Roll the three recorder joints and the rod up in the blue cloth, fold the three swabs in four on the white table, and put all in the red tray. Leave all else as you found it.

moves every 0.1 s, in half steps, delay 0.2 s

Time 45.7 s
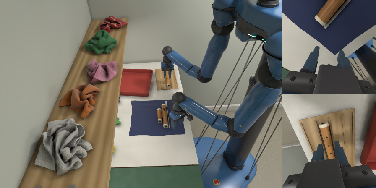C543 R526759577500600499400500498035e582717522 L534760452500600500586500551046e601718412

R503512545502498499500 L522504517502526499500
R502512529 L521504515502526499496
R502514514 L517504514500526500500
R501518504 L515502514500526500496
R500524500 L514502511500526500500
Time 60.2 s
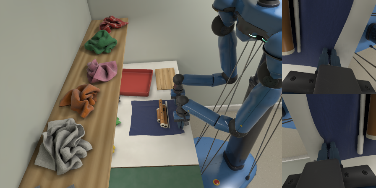C543 R539775512500600500400500498010e619715511 L540775460500600500600500501010e603718412

hold
L498504499
R498504501
hold
R496504501 L498504499
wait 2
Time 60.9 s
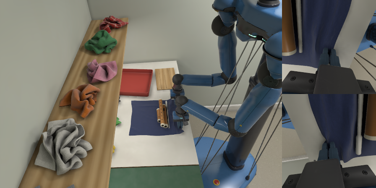C543 R538775512500600500400500498007e618715511 L539775460500600500600500501008e603718413

hold
hold
hold
hold
hold
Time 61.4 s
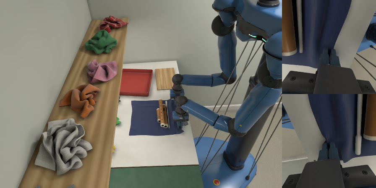C543 R538775512500600500400500498007e618715511 L538775460500600500600500501008e603718413

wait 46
R498500501 L499498498
R498494501 L498494499
R496486499 L496486501
R496480499 L496478501
R498476499500500500495 L496476501
R497476497 L496478501
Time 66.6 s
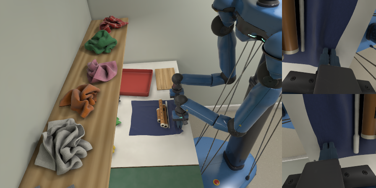C543 R537773512500600500400500498004e617715511 L538772460500600500600500501008e602718413

R497482497 L496482501
R496488499 L496488501
L498494501
hold
hold
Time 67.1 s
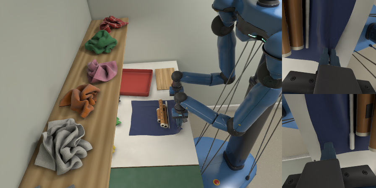C543 R536768511500600500400500498000e616716511 L537768461500600500600500501008e601718414

hold
R500500500500514500510
R502500499500530500500
R502500499500534500500
R504500499500534500513
R504500501500534500500
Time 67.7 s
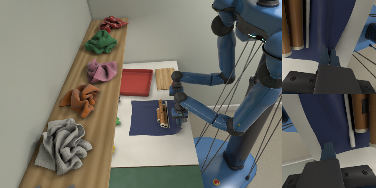C543 R537768511500600500401500513003e617716511 L537768461500600500600500501008e601718414

R504502501500534500504
R506502500500534500500
R508502498500532500505
R508502498500532500500
R508502500500534500504
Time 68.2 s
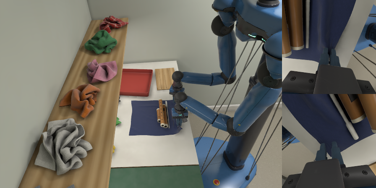C543 R538769511500600500410500544022e618715511 L537768461500600500600500501008e601718414

R508502500500534500500
R506502500500534500504
R506502500500534500500
R508502500500534500505
R508502498500532500500
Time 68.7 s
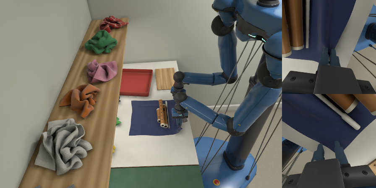C543 R540769511500600500429500571030e620715512 L537768461500600500600500501008e601718414

R508504498500532500504
R506504500500534500500
R506504500500534500504
R506504500500534500500
R506504498500534500505
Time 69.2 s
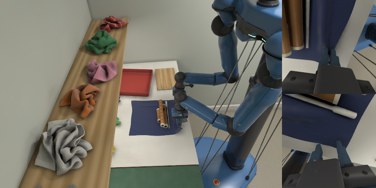C543 R542770511500600500456500590043e622714512 L537768461500600500600500501008e601718414

R504504499500532500500
R504504499500532500504
R502504501500534500500
R502504501498532501500
R502506499498518501500
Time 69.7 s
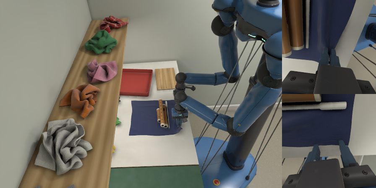C543 R543772511500600500487500599052e623714512 L537768461500600500600500501008e601718414

R500510500500506500500
R500512500
R500512500
R500510500
R500508500
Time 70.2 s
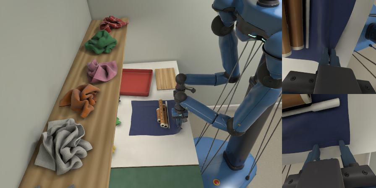C543 R543774511500600500499500600052e623713512 L537768461500600500600500501008e601718414

hold
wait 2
R500502500500500500494
hold
R500502500500500500494
hold
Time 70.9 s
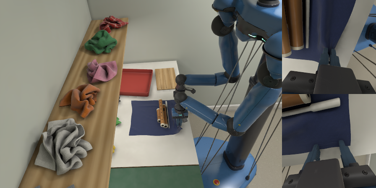C543 R543775511500600500499500600052e623713512 L537768461500600500600500501008e601717414

hold
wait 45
R500502500500498500493
hold
hold
R502502499500500500504
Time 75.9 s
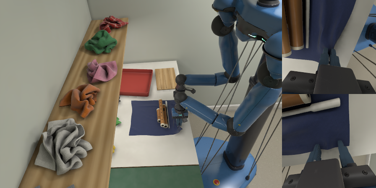C543 R543775511500600500498500600046e623713512 L537768461500600500600500501008e601718414

hold
hold
R500502500499500498493
hold
hold
hold
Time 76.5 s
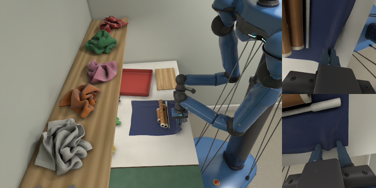C543 R543775511500600500498500600040e623714512 L537768461500600500600500501008e601718414

hold
hold
R502502499500500500494
hold
R500502500500500500497
hold
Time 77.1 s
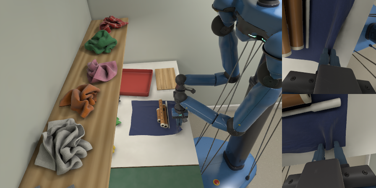C543 R543775511500600500498500600027e623713512 L537768461500600500600500501008e601718414

R500502500500500500496
hold
R501502498500500500497
hold
hold
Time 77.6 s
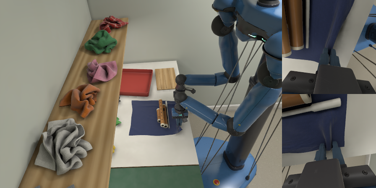C543 R543775511500600500498500600020e623714512 L537768461500600500600500501008e601718414

R500502500500500500496
hold
R500502500500500500497
hold
R502502499500500500497
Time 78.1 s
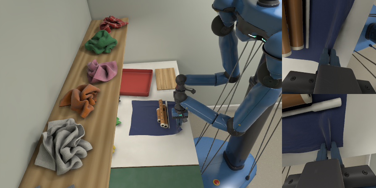C543 R543775510499600500499500600011e623713512 L537768461500600500600500501008e601718414

hold
hold
R500502500499498498495
R500502500499498498495
R500502500500500500495
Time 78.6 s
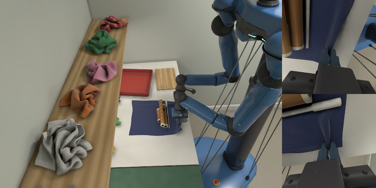C543 R543775510499600500499500600010e624713512 L537768461500600500600500501008e601718414

hold
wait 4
R498496501
R496490501
R492480500
R490472501
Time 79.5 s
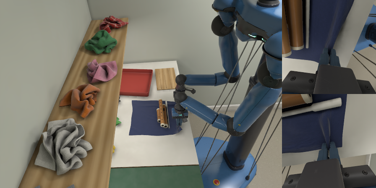C543 R543775510500600500498500600009e623714512 L537768461500600500600500501008e601718414

R486470502
R486472502 L500498500
R484474501 L496492501
R484476501 L492486500
R482476501 L486480502
